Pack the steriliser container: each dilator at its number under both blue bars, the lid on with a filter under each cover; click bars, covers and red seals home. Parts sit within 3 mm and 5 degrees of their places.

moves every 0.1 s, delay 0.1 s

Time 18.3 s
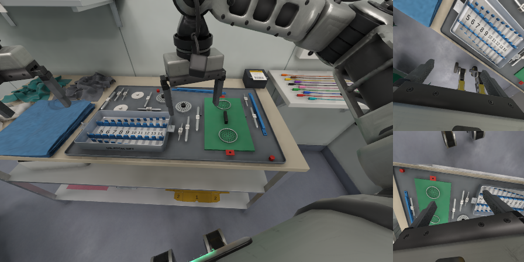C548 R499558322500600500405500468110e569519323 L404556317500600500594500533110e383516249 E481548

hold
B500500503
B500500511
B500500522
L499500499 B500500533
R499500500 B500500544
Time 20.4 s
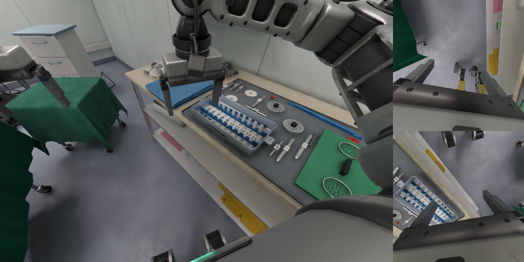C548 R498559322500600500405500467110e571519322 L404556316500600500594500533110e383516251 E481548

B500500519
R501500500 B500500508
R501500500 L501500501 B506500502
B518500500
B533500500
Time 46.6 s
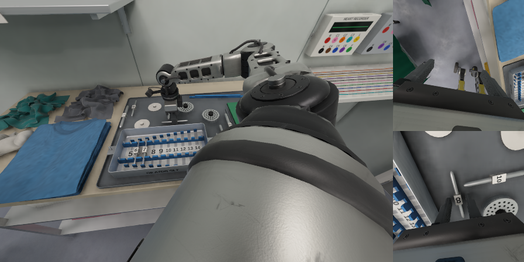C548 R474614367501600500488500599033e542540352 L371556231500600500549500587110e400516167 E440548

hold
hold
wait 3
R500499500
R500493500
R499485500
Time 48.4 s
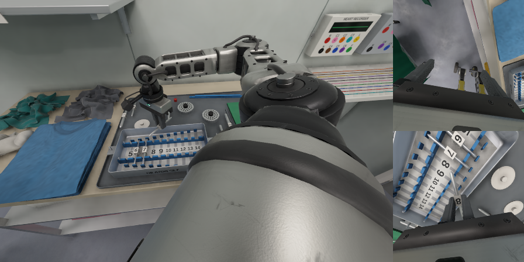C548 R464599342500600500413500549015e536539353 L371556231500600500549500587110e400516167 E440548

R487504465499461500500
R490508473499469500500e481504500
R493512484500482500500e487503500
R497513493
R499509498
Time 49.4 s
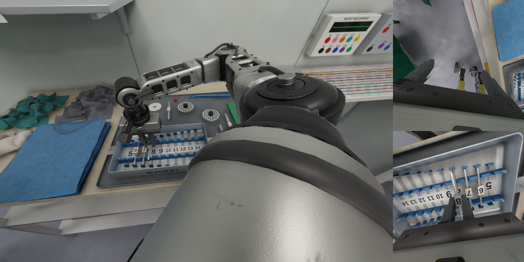C548 R458604326500600500401500488015e524543354 L371556231500600500549500587110e400516167 E440548

R501513501
R500514500
R500513500
R500510500
R500506500
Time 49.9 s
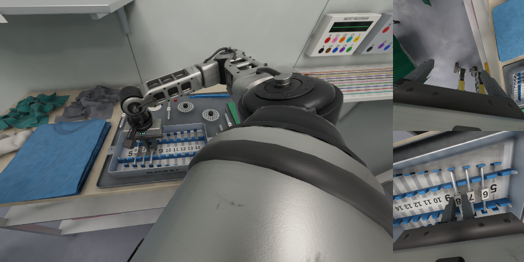C548 R458611326500600500401500488015e524545353 L371556231500600500549500587110e400516167 E440548

R500502500500500500503
hold
R500499500
R500493500
R499485501
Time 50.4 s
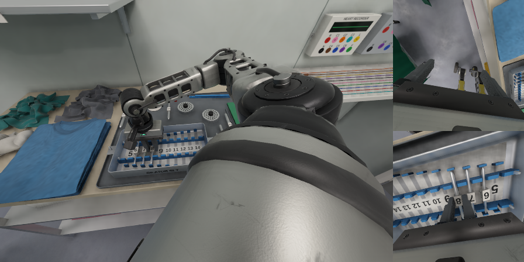C548 R458611326500600500401500488018e524545353 L371556231500600500549500587110e400516167 E440548

R496474506501500500500
R491469515502500500500
R482478530505500500500
R475491543508499501500
R471499550509499501500
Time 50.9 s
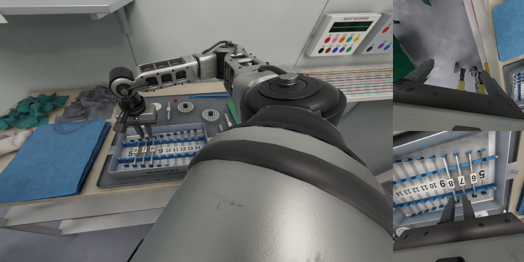C548 R452600335500600505401500488018e523542354 L371556231500600500549500587110e400516167 E440548

R470500551510500501508
R471500551510500501500
R471500551510500501500
R471500551509500502500
R470500550509499502500
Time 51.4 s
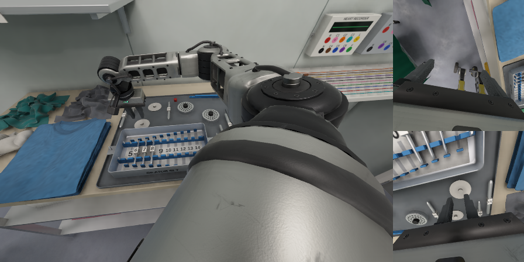C548 R437600362498598522401501488026e511542352 L371556231500600500549500587110e400516167 E440548

R470499551510499501500
R470500550510499501500
R473503547510500502500
R477506541509500502500
R485510526506499501500
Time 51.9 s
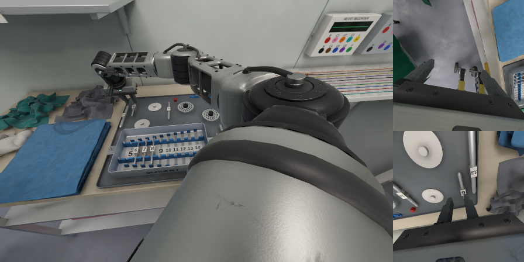C548 R422600388496593537401500488026e494542347 L371556231500600500549500587110e400516167 E440548

R492512511
R498509503
hold
hold
hold
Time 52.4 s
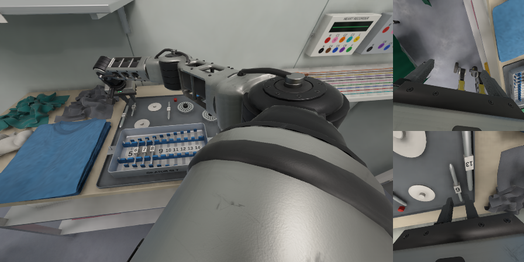C548 R419604393495591540401500487026e487543342 L371556231500600500549500587110e400516167 E440548

R499506500500500500504
R499511500
R500517500
R500520500
R499518500
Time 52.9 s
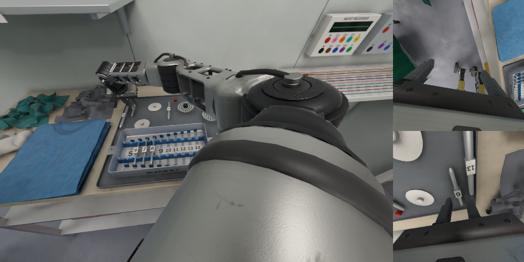C548 R419608393495591540401500487030e486545341 L371556231500600500549500587110e400516167 E440548

R500513500
R500507500
hold
hold
R500499500500501500483
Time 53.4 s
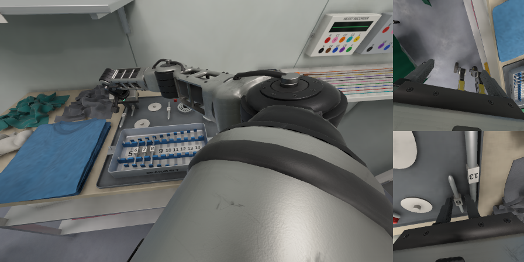C548 R418614393495591540401500487030e485548339 L371556231500600500549500587110e400516167 E440548

hold
R500500500
hold
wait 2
R500494500
R501486500
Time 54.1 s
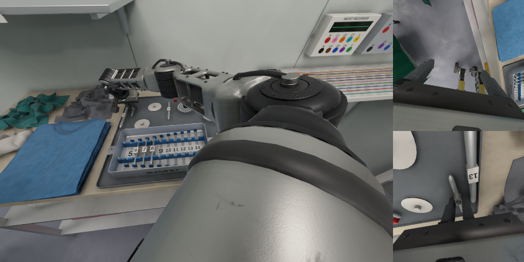C548 R418614392495591540401500487015e484548339 L371556231500600500549500587110e400516167 E440548

R502472499
R504464495500502500500
R510469488500516500500
R517480481500531500500
R522490475500540500500
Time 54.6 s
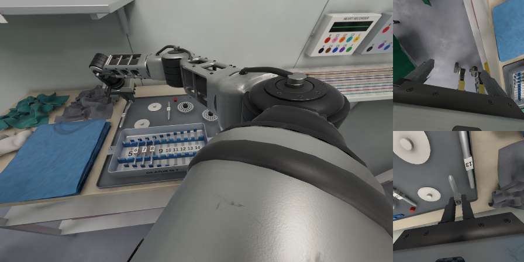C548 R422600389501591541400500503015e489542344 L371556231500600500549500587110e400516167 E440548

R526497471500544500500
R527500468500545500500
R526501467500545500500
R526501467499545500500
R526501466499545500500
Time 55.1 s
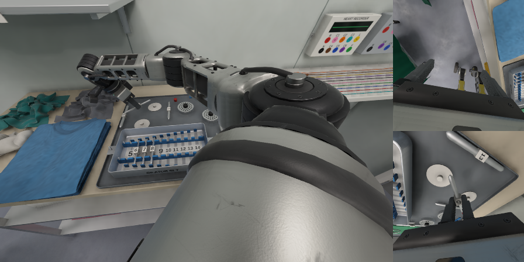C548 R435598373530591528433499574015e489542344 L371556231500600500549500587110e400516167 E440548

R524500466499545499500e509496505
R523501466499545499500e513488508
R523500466500546500500e518486511
R523501465500546500500e525492512
R522500465499545500500
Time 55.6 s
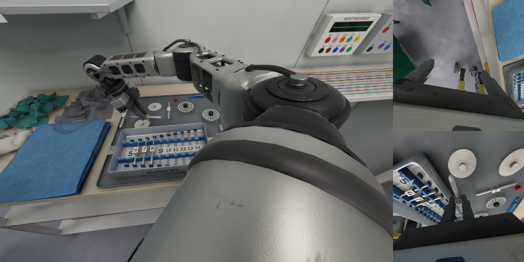C548 R447598357540591500501499600015e496539348 L371556231500600500549500587110e400516167 E440548

R520500465499545500500
R519500466499545500500
R519501466499546500500
R518501467499546500500
R517501469499544500500
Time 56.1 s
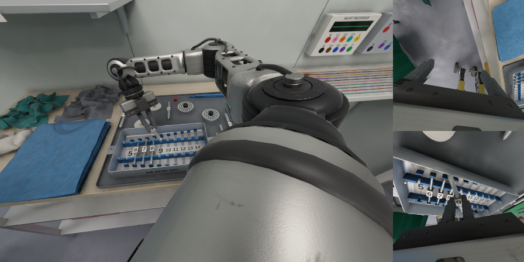C548 R459598337525591468580499560015e515540353 L371556231500600500549500587110e400516167 E440548

R514504474499538501500
R510508480499530501500
R506512489500517500500
R503513495
R501508498499501500500
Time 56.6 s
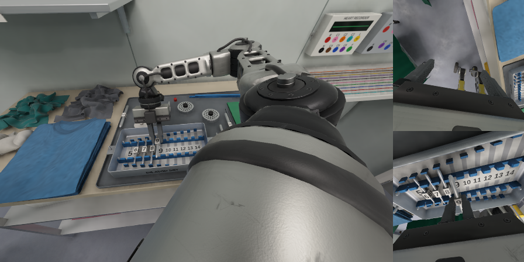C548 R465602327505592460599500512015e534540354 L371556231500600500549500587110e400516167 E440548

R500503500
R500500501500500500500
hold
R500501500
R500505500500500498500
R500510500500500497500
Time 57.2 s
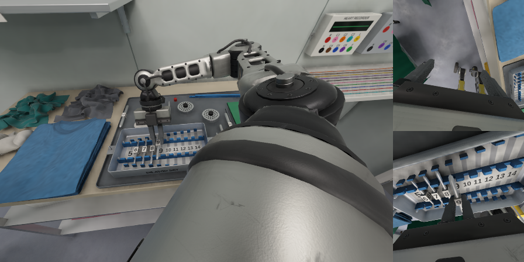C548 R465603327505591460599500512015e534540354 L371556231500600500549500587110e400516167 E440548

R500513500501500497500
R500514500
R500512500
R501510500
R501506500
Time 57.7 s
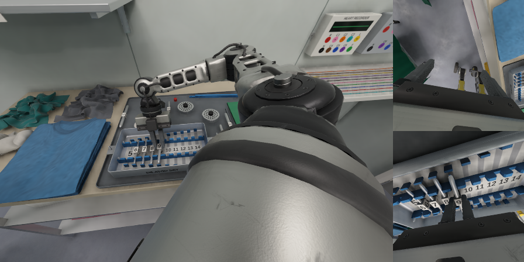C548 R465609327508591460599496512015e531543353 L371556231500600500549500587110e400516167 E440548

R501503500500500500503
hold
R500499500
R499493500
R499486501
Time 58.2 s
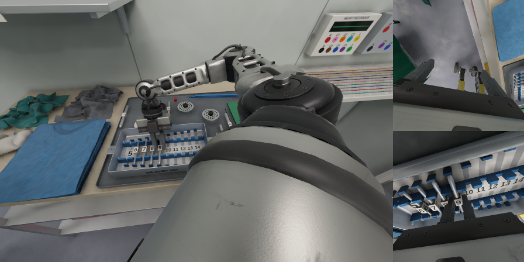C548 R466611327508591460599496512018e531543353 L371556231500600500549500587110e400516167 E440548

R500475505
R500468512502500500500
R500476530506500501500
R500490547509500502500
R500498556511500502500
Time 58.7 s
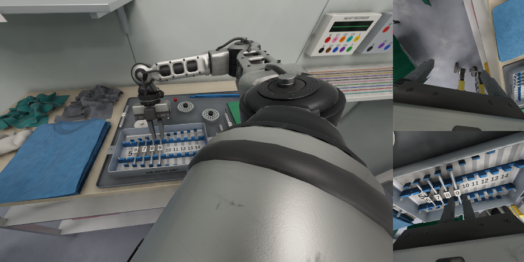C548 R465600330508592462599496512018e533539354 L371556231500600500549500587110e400516167 E440548

R499500557511500502516
R499501557511500502500
R499501557511500502500
R499501557512500502500
R499501556512499502500
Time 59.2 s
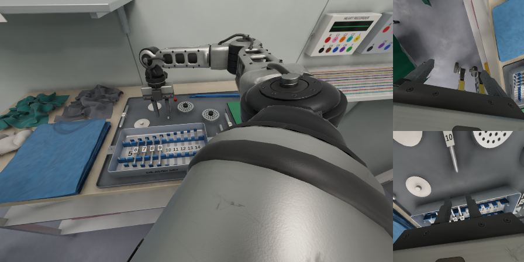C548 R465599363504598483599498511034e532538354 L371556231500600500549500587110e400516167 E440548

R499503552511499502500e492497500
R499507545509500502500
R499511528506500502500
R500513511
R500509502501500500500
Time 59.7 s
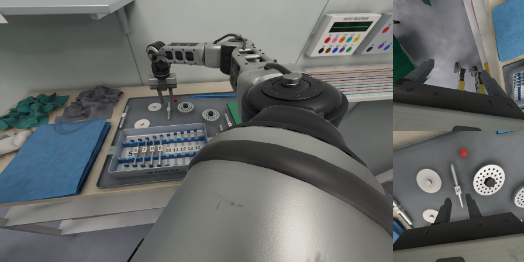C548 R465602388500600499599500511034e528539354 L371556231500600500549500587110e400516167 E440548

hold
hold
hold
R500505500
R499511500
R499517500
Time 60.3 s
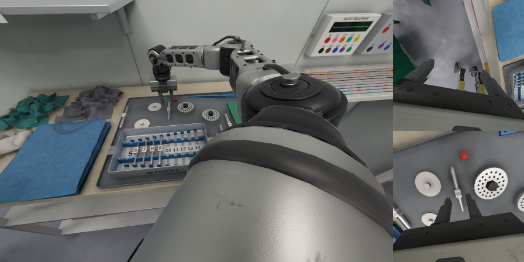C548 R465605388500600500599500511034e527539354 L371556231500600500549500587110e400516167 E440548

R500519500
R500517500
R500513500
R500507500
hold
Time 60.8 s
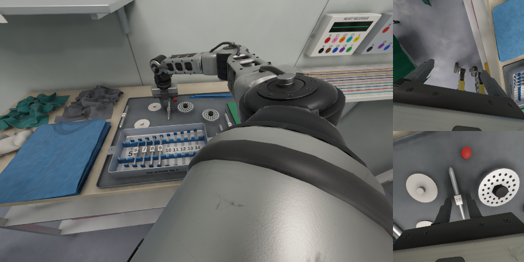C548 R464614388500600500599500511034e526543354 L371556231500600500549500587110e400516167 E440548

R500500500
R500500500500500500479
hold
hold
hold
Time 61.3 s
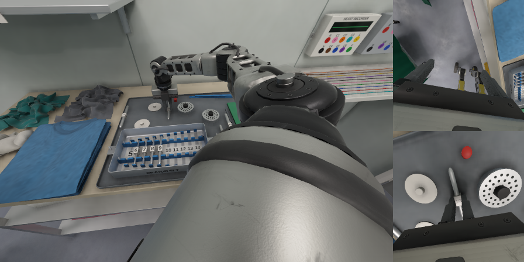C548 R464614388500600500599500511015e526543354 L371556231500600500549500587110e400516167 E440548

R500499500
R500495500
R500488500
R500476499
R500467495
R502468481
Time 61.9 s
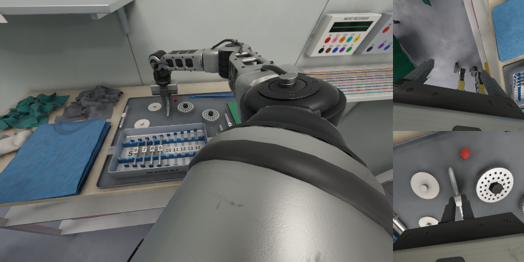C548 R464607388500600500599500511015e527541354 L371556231500600500549500587110e400516167 E440548

R504476466
R506487455
R506496451
R506500449
R506501449
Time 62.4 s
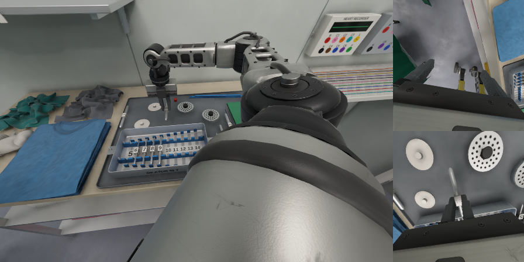C548 R467598370500600501599500511015e537537354 L371556231500600500549500587110e400516167 E440548

R506501449
R506501448
R506500449
R506501450
R505505456e495501501
